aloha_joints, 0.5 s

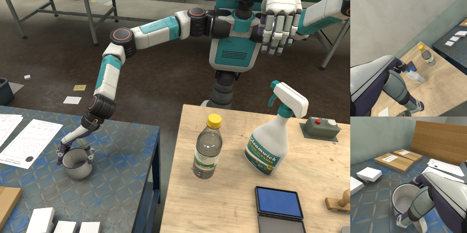R joints 87 61 -94 68 44 -52 117, 692 -551 784, 49 11 -86, 22 -98 0, 84, tips 16 -2 122, 22 101 120, 4 93 123, -12 93 120, -28 93 103. L joints 140 21 -85 86 93 -97 66, 521 -2 1215, 0 0 -100, -100 0 0, 93, tips 15 10 122, 21 -103 119, 4 -105 123, -13 -106 119, -28 -102 98. Torso joints 270. Camera 1095 -156 1467, -71 -8 -70, -15 99 3
[2.436, 0.358, -1.482, 1.508, 1.628, -1.687, 1.156, 1.00, 0.015, 0.010, 0.122, 0.021, -0.103, 0.119, 0.004, -0.105, 0.123, -0.013, -0.106, 0.119, -0.028, -0.102, 0.098, 1.524, 1.063, -1.638, 1.192, 0.768, -0.911, 2.044, 0.91, 0.016, -0.002, 0.122, 0.022, 0.101, 0.120, 0.004, 0.093, 0.123, -0.012, 0.093, 0.120, -0.028, 0.093, 0.103, 0.270]

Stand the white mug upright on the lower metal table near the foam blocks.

[2.436, 0.360, -1.483, 1.507, 1.627, -1.687, 1.155, 1.00, 0.015, 0.010, 0.122, 0.021, -0.103, 0.119, 0.004, -0.105, 0.123, -0.013, -0.106, 0.119, -0.028, -0.102, 0.098, 1.523, 1.059, -1.638, 1.187, 0.770, -0.909, 2.042, 0.96, 0.016, -0.006, 0.122, 0.021, 0.100, 0.120, 0.004, 0.098, 0.123, -0.012, 0.098, 0.120, -0.028, 0.097, 0.101, 0.270]
